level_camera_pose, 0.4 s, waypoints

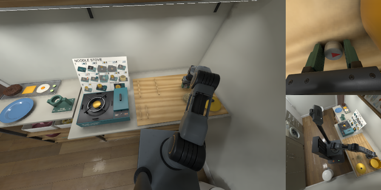R 400 691 578, 0 100 0, 100 0 -8, 43. Base. Camera 715, 0 82 57, 100 0 0
R600673394500600500600500492043 B500500500

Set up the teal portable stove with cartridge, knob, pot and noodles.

R600673394500600500600500492000
